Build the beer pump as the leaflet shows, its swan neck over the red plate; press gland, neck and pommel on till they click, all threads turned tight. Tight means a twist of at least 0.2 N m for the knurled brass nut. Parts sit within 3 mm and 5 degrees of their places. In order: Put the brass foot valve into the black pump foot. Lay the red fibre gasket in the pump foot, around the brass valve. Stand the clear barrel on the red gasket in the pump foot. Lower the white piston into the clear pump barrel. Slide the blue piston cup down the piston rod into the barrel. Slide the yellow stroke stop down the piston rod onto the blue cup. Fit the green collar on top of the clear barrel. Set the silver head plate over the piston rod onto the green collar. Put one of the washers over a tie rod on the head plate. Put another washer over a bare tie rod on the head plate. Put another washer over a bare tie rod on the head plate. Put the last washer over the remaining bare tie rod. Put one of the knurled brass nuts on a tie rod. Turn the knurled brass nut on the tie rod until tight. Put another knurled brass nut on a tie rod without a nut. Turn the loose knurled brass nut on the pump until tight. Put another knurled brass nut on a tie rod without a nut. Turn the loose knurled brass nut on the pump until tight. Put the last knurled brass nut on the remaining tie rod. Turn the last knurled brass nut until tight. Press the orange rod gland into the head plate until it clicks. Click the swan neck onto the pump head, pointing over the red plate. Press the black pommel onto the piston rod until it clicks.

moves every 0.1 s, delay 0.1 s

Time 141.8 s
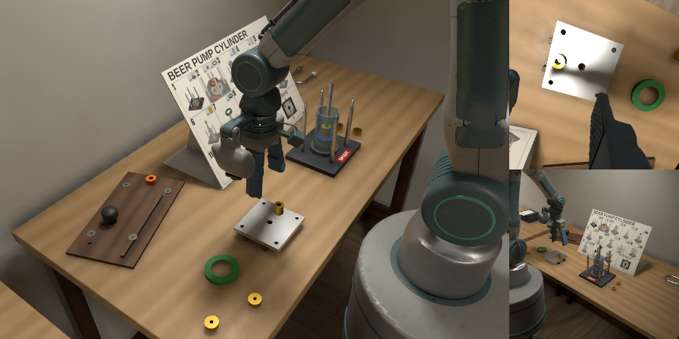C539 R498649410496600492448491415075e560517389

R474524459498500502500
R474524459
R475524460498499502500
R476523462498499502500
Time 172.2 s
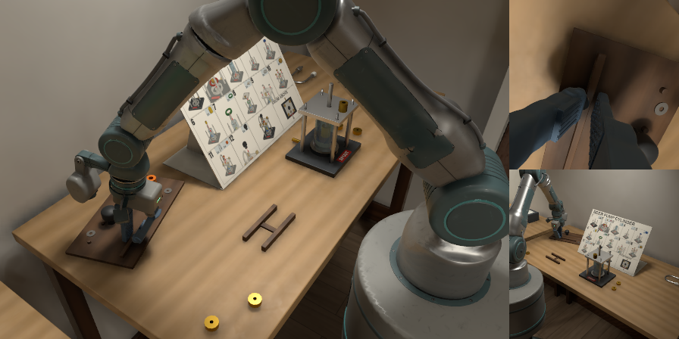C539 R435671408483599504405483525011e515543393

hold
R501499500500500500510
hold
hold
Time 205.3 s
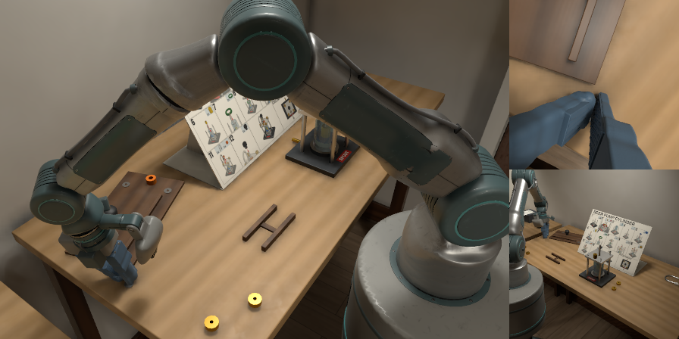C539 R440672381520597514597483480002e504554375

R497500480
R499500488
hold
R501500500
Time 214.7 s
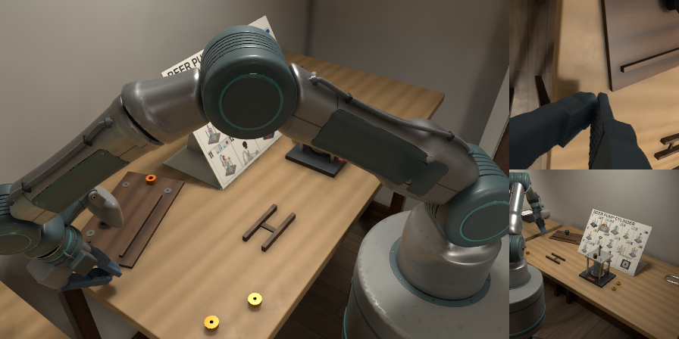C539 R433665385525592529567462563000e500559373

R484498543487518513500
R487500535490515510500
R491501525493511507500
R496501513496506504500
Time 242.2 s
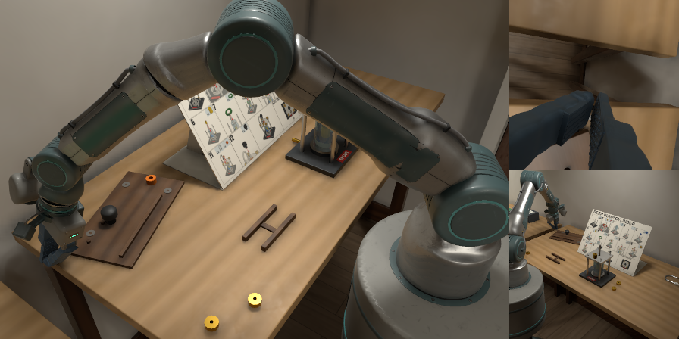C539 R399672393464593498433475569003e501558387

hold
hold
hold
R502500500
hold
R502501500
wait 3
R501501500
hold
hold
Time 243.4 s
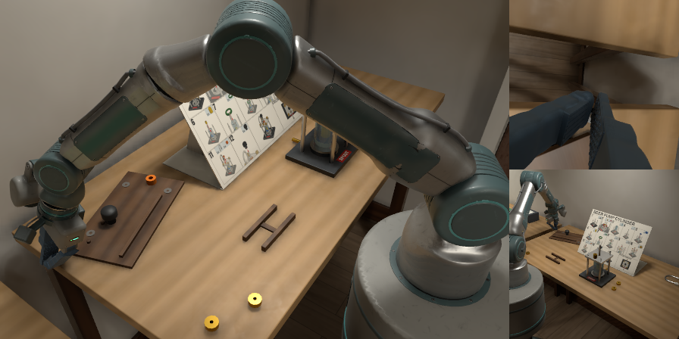C539 R399672392463593499433474569003e501558387

R501496500
R502493501
R505490505500499497500
R510489510500498493500
R511489512500498491500
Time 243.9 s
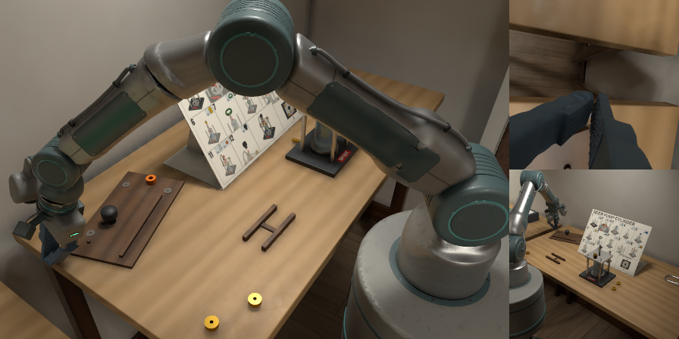C539 R400669394468595498431478568003e502557388

R511492511501499491500
R508495506501499494500
hold
hold
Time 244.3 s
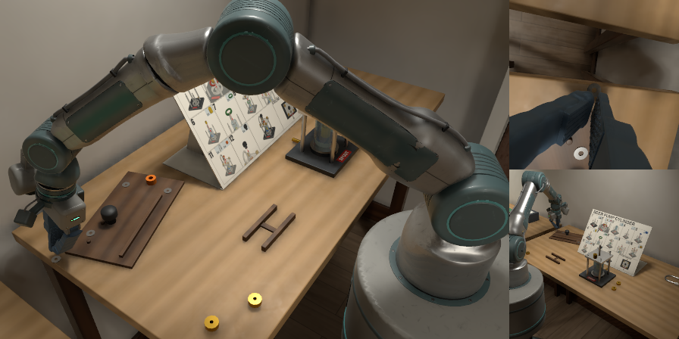C539 R403667397476597498428483567003e501558389

hold
R497501496500501504500
R493503491499502507500
R492505488499502509500
R492505489500501509500
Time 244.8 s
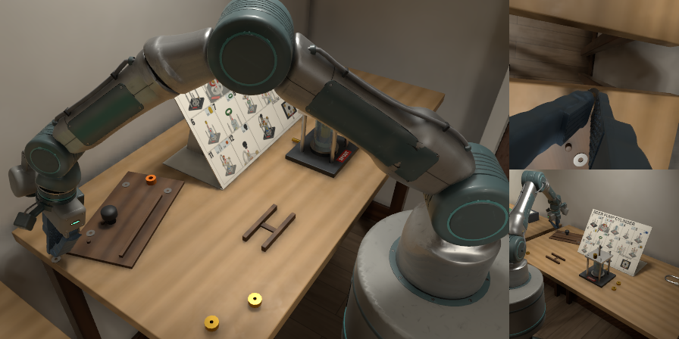C539 R401669395470595498430480569003e502557388

R495505493500501507500
R498505497
hold
hold
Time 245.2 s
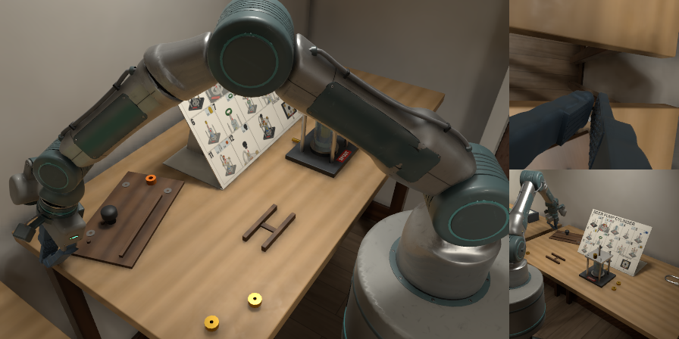C539 R399672392463593499433474569003e501558387

hold
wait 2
R501499500
R501500500
R502501500
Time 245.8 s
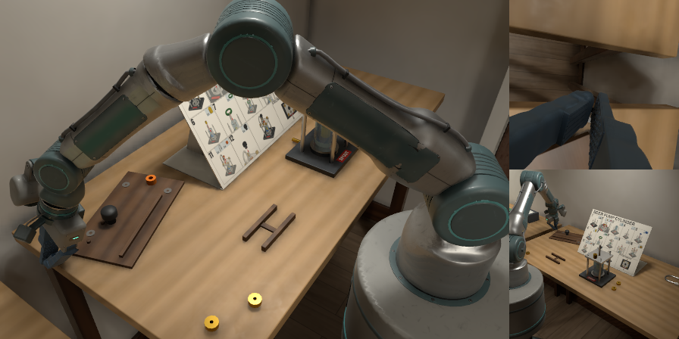C539 R399672392463593498433474569003e501558387

R502501500
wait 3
R501500500
hold
hold
R501496500
R502493501
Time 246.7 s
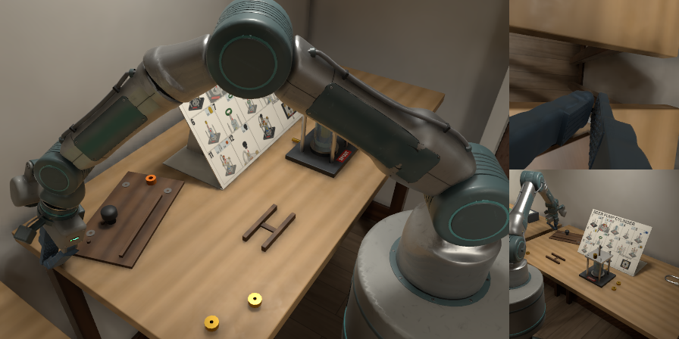C539 R399672392463593499433474569003e501558387

R506490505500499496500
R510489509500498492500
R511490512500498491500
R511492511501499491500
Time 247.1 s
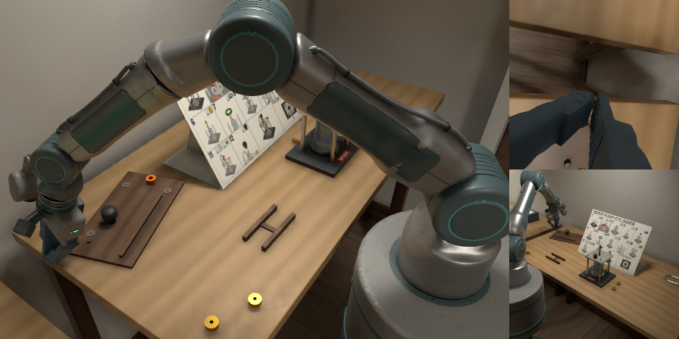C539 R401669395470595498430479568003e502557389

R508495506
R504497502500500498500
hold
hold
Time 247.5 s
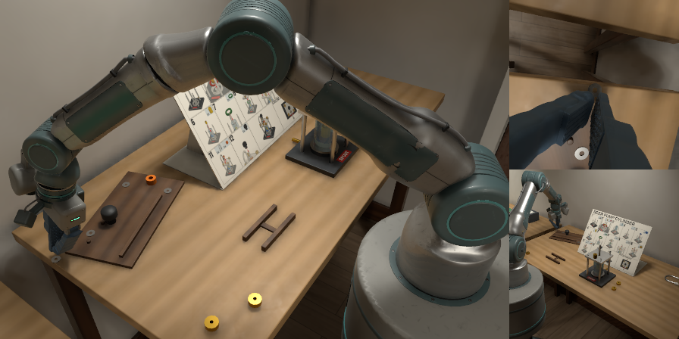C539 R403667397476597498428484568003e501558389

R495503493500501506500
R489506487500501511500
R490508487500501510500
R494508492500501507500
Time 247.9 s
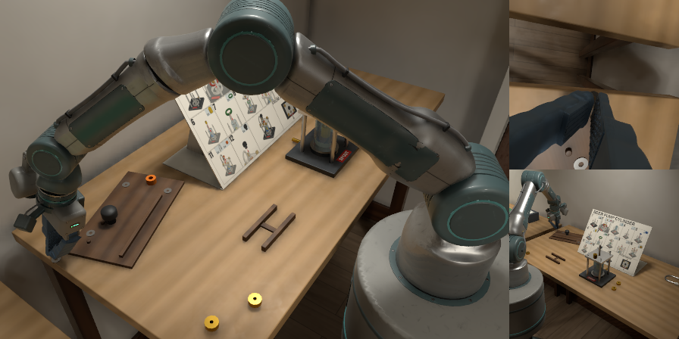C539 R400670394467595498431477568003e501557387

R498505496
hold
R501498500499500501500
hold
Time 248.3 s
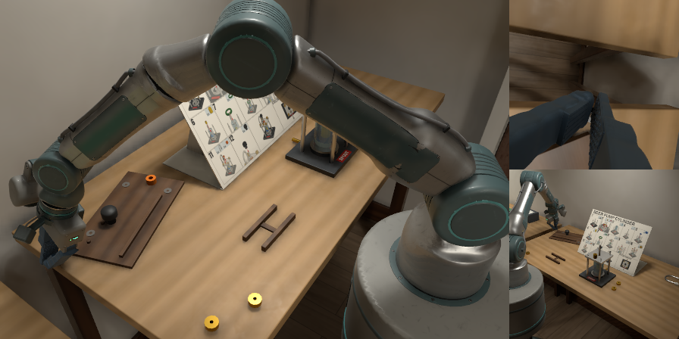C539 R399672392463593499432474569003e501558387

hold
hold
R501499500
R502500500
R502501500
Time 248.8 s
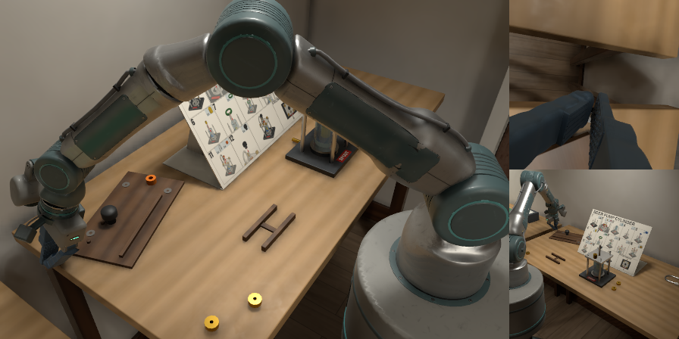C539 R399672392463593498432475569003e501558387

R502501500
hold
hold
R501501500
hold
R500500500
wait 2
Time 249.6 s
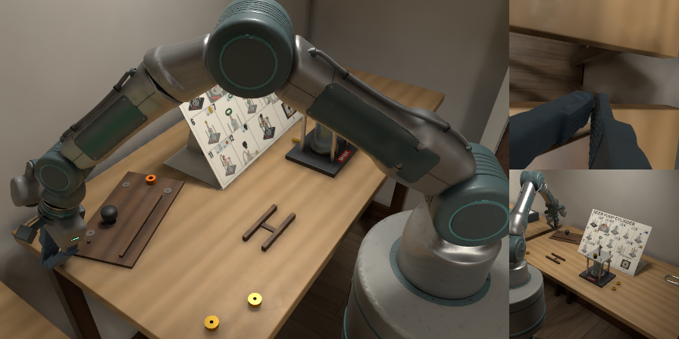C539 R399672392463593498432475569003e501558387

hold
R501496500
R502493501500500499500
R506490505501499496500
R510489509501499493500
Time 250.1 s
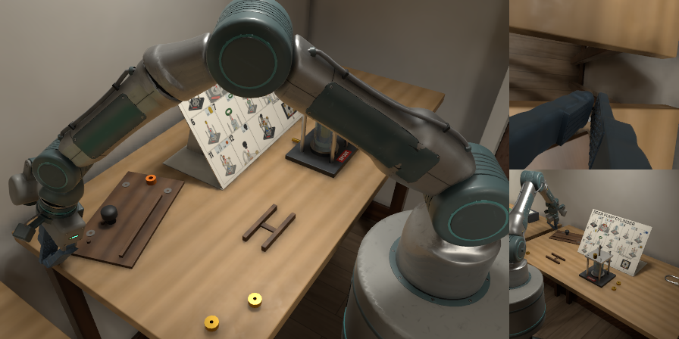C539 R399670393465594498431476569003e501557387

R512490512501499491500
R511492511501499491500
R507495507
R504497502500500498500
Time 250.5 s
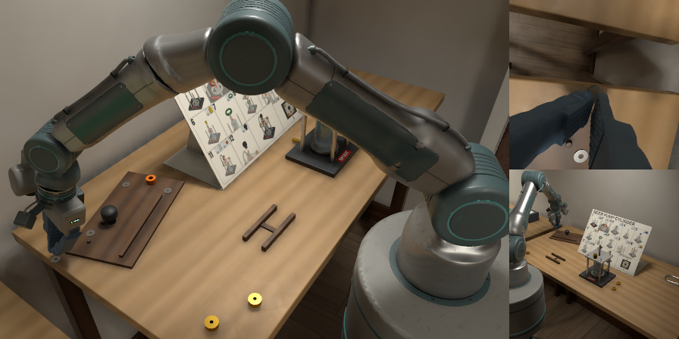C539 R403668397476597499428483568003e501558389

hold
hold
R497500497501508502500
R493503494502517505500
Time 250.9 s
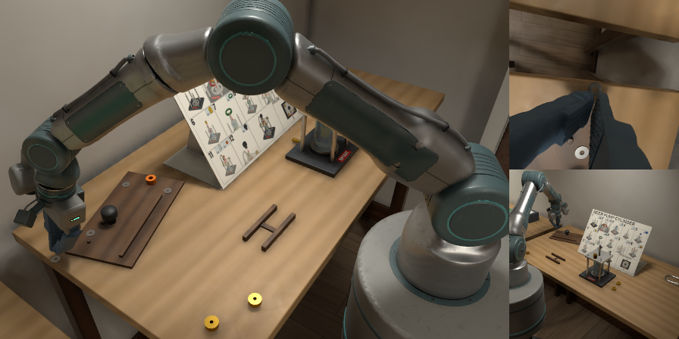C539 R403668397475597500431482570003e501558388

R490505490502524508500
R489505490501526510500
R492505493500520508500
R497506496500511505500
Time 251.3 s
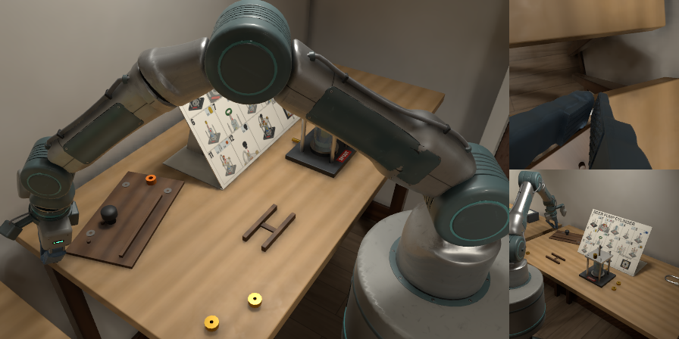C539 R398671393467594511460475588003e500559383

R499503499
R501500499500501501500
hold
hold
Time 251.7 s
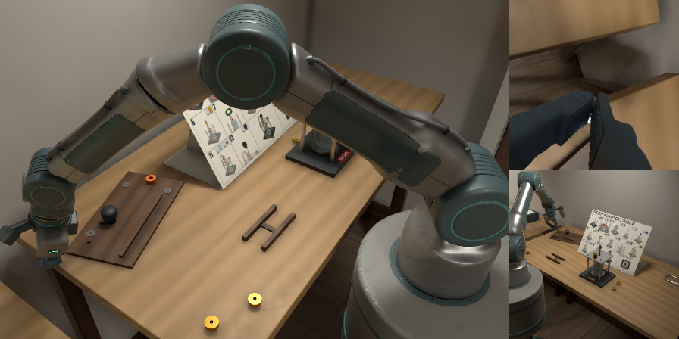C539 R398672393465593513464474590003e500559382

hold
hold
R501499501
R501500501
R501501500
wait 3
R500501500
R498501501
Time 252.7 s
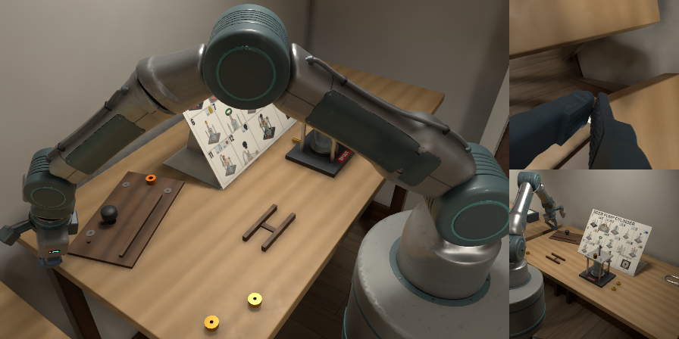C539 R398672393465593513464474590003e500559382

R497501501
R497500502
R498500502
R497501502
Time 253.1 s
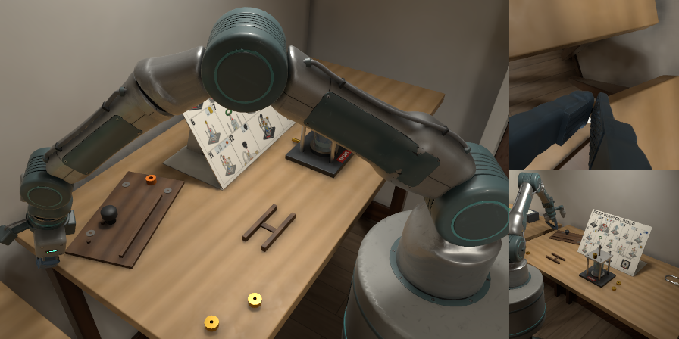C539 R396672394465593513464474590003e499561383

R497500501
R497500501
R497500501
R497501502
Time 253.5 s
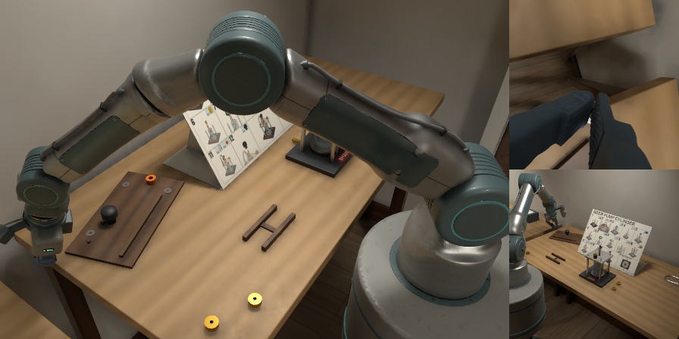C539 R395672394465593513464474590003e498562383

R497500502
R498500502
R499500501
hold
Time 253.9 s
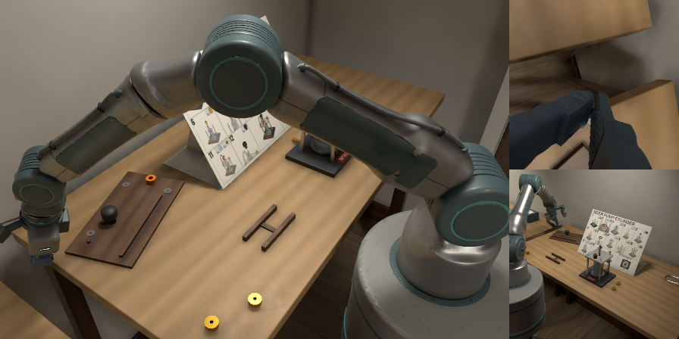C539 R393672395465593513464474590003e497563383

hold
R501498500
R501496500
R502493501500500500500
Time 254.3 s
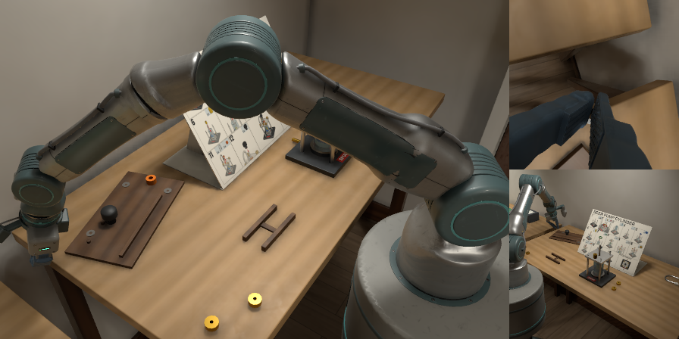C539 R393672395465593513464474590003e498563383

R507490503499500497500
R513489505498499493500
R516490507497499491500
R515492507497499492500
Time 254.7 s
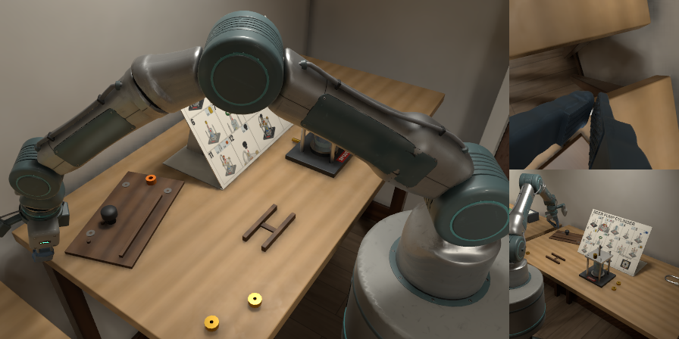C539 R396669396471595511462478590003e499561385

R510495504498499495500
R504497501
R501498500500500499500
hold
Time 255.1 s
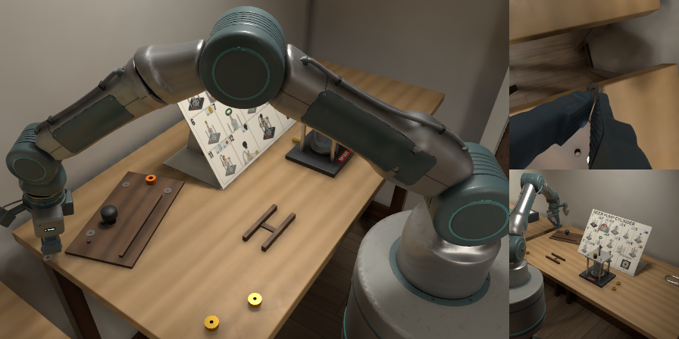C539 R399668398477597508459483590003e499561386

hold
R507497497502492499500
R512496494505483498500
R513495492508474496500
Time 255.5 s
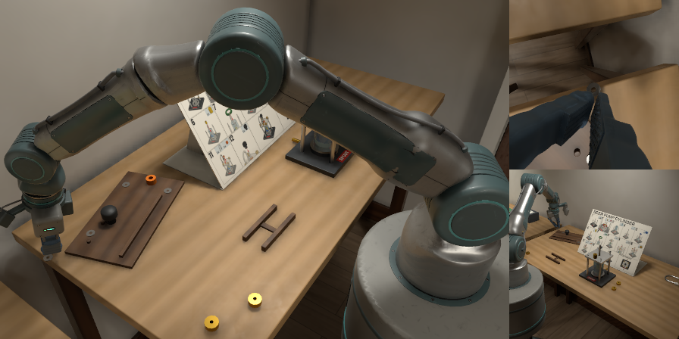C539 R401667397478597509453482586003e500560385

R512496493510468495500
R507497498511464494500
R501498503511463493500
R493500508510464492500
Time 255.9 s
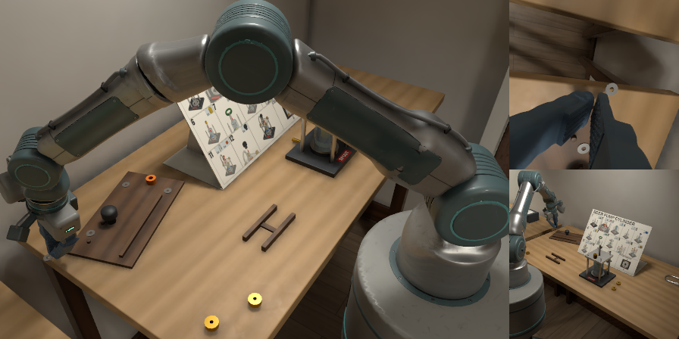C539 R404666395480597513418476552003e500559383

R488501511509466492500
R486501513507472494500
R488501511505479496500
R493500507503488498500
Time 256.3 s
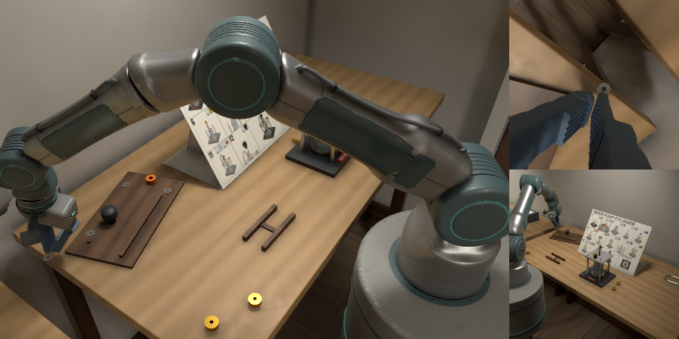C539 R398667400484597517402482508003e496566385

hold
hold
hold
R502502499505500504500
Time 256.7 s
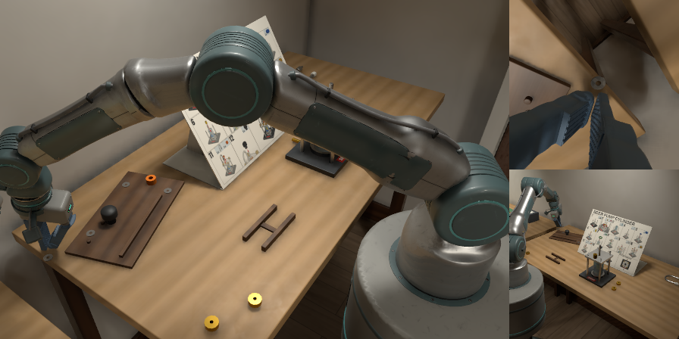C539 R397668401484597517401483500003e495567385

R501507498509499508500
R502508496508498508500
R502508497505498505500
R501504500
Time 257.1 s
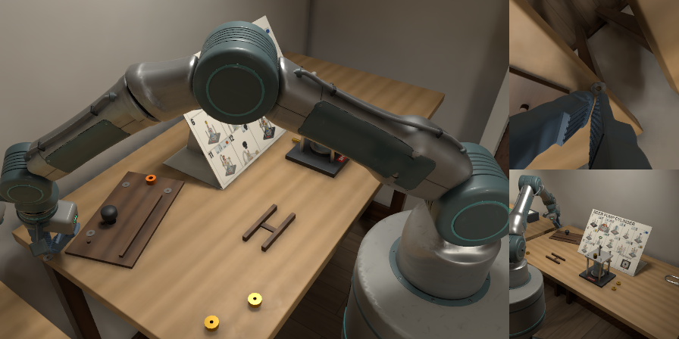C539 R397671400475593526403475497003e497564381

hold
hold
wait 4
R502498501
hold
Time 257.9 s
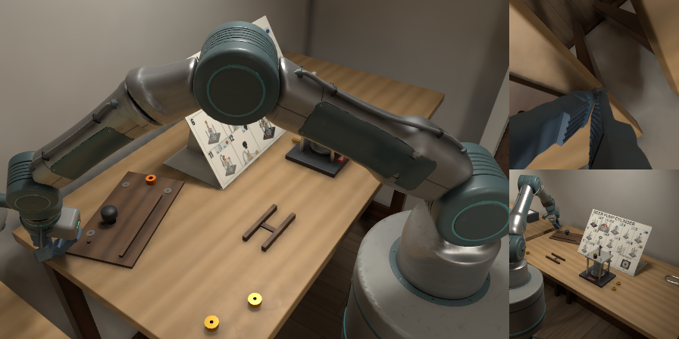C539 R397672400474593527403474496003e497564381

hold
hold
R501499500
hold
R501500500
R501501500
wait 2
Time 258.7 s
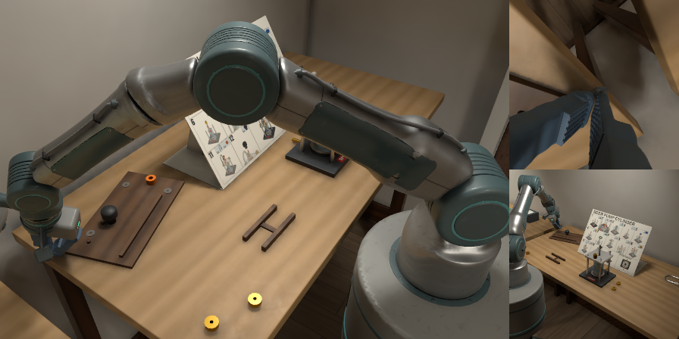C539 R397672400474593527404474496003e497564381

hold
R501501502
R500500504
R500501505
R499501505
R500501504
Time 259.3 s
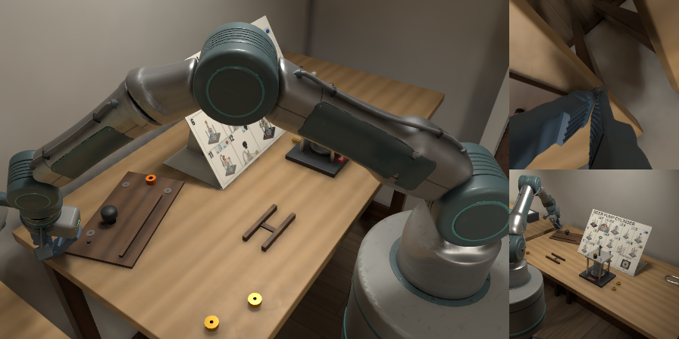C539 R396672401474593527404474496003e496565382

R500500504
R500501504
R500501505
R500501504
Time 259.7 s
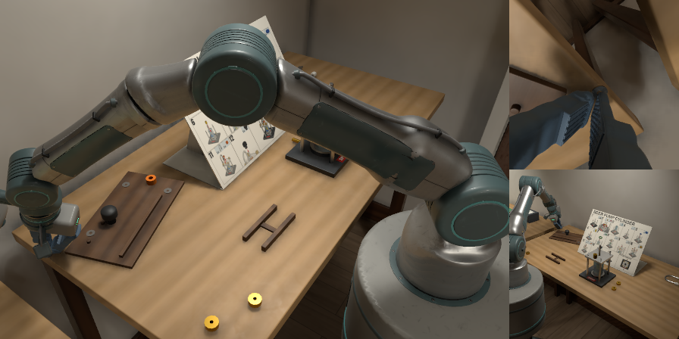C539 R396672403474593527404474496003e496566383

R500500504
R500500504
R500501504
hold
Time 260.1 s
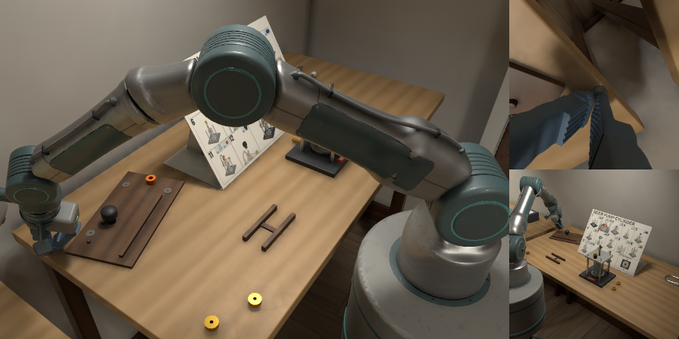C539 R395672404474593527404474496003e495566384

hold
hold
R501496500
R501493501500501499500
R501490501497501497500
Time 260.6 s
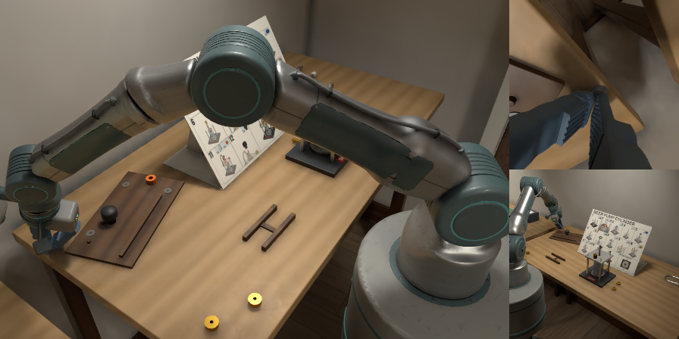C539 R395671404475593527403475497003e496566384

R502489501494501495500
R502490502493501494500
R502492502493502494500
R501495501
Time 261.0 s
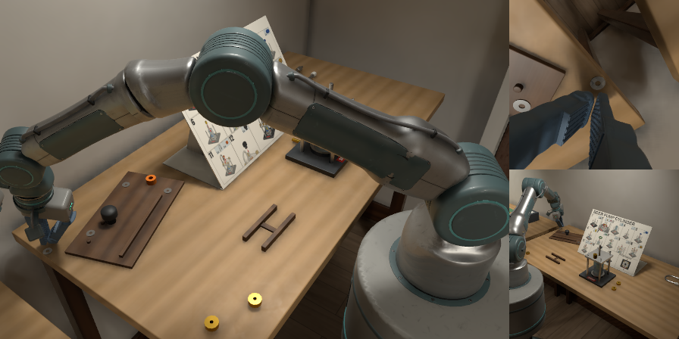C539 R395668405483597519402482500003e494569387

R501497500
hold
hold
R503497499501491498500
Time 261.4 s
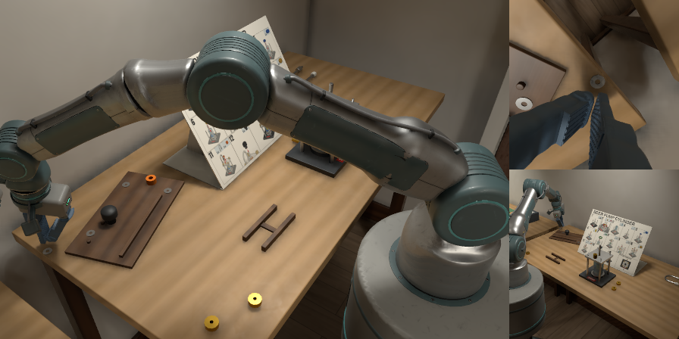C539 R395667405484597518401483501003e494570387

R505496497503481496500
R508495494505470494500
R509494493506463493500
R509495493507459492500
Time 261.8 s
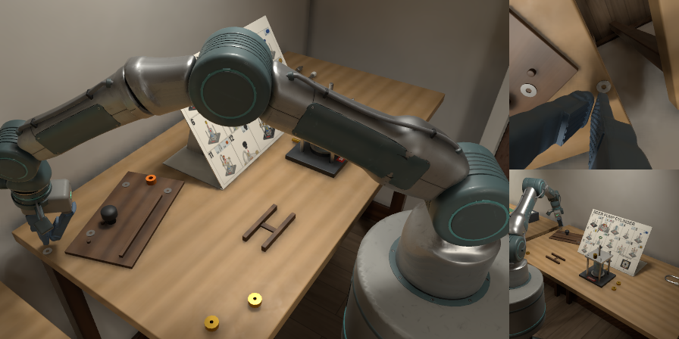C539 R397666403485597518408492462003e495567386

R508496494507459492500
R508497494507459492500
R507498494506458491500
R507498495506458491500
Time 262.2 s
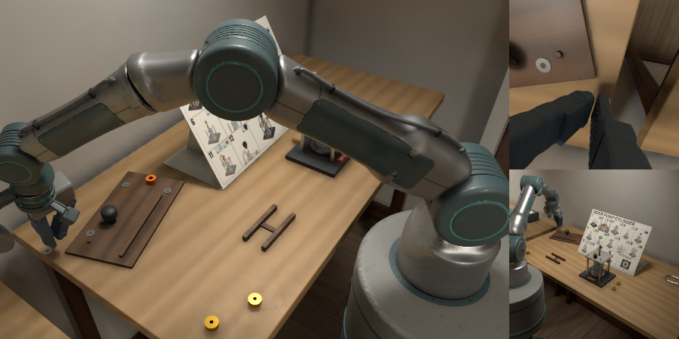C539 R400665400485597519446508416003e497564384

R506498496506458491500
R506498496506458492500
R505498496506458491500
R504498496506459491500
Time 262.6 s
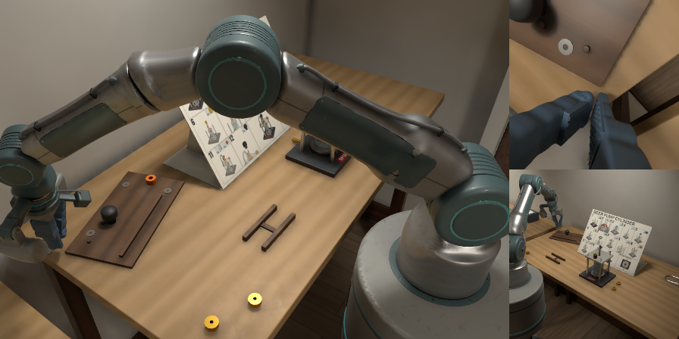C539 R402665399486597519505520402003e498563383

R503499496506459491500
R504499497506458491500
R503499498506458491500
R502498499506458491500
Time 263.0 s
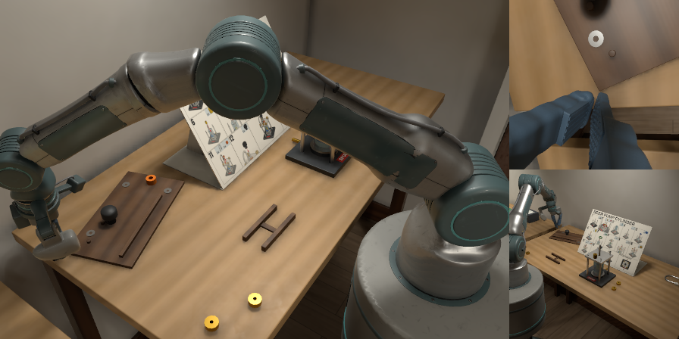C539 R403665397487597519562523425003e498563382

R501498499506458491500
R500498499506458491500
R500499499505458491500
R500499500505459491500
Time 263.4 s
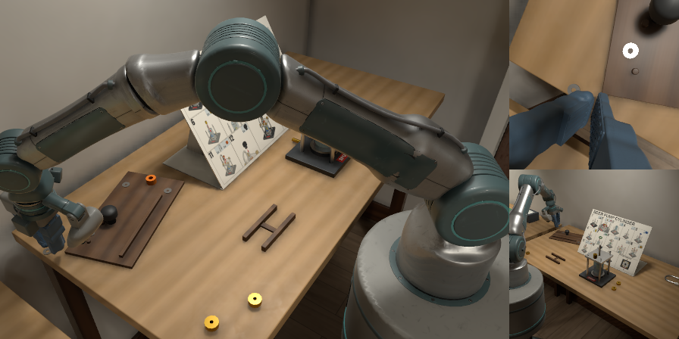C539 R402666397488597520596516477003e497564382

R499498501505459491500
R498498501505458491500
R497499501505458491500
R497499501505458491500
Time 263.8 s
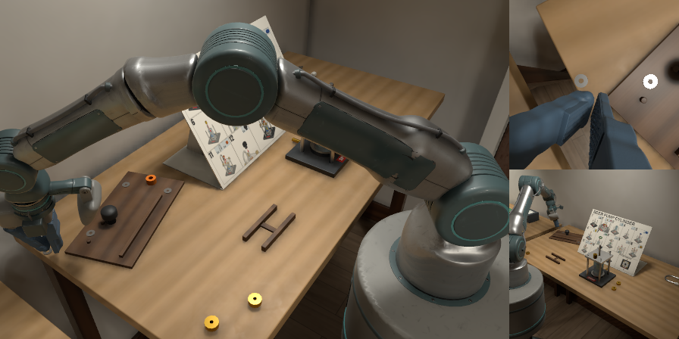C539 R401666397489597520593503537003e496565382

R497499502505458491500
R497500502505459491500
R496501503505461491500
R496502502504468493500
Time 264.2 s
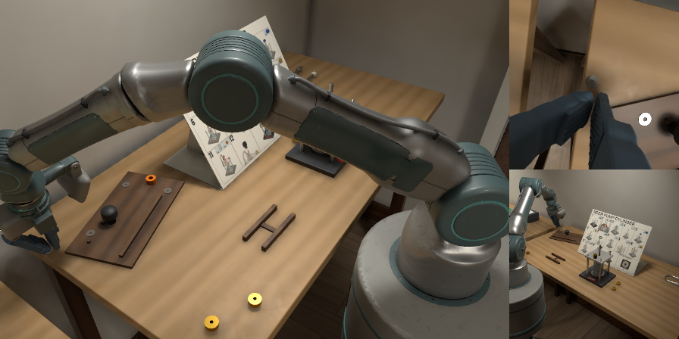C539 R399666398490597521556488582003e494569382

R497503502503476495500
R499501501501487497500
hold
hold
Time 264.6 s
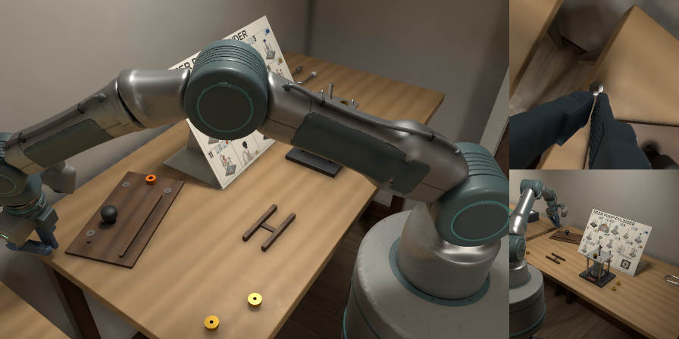C539 R398667399490597521535483592003e493571382

hold
hold
R496501502504501502500
R490503505507501504500
R487505506508501505500
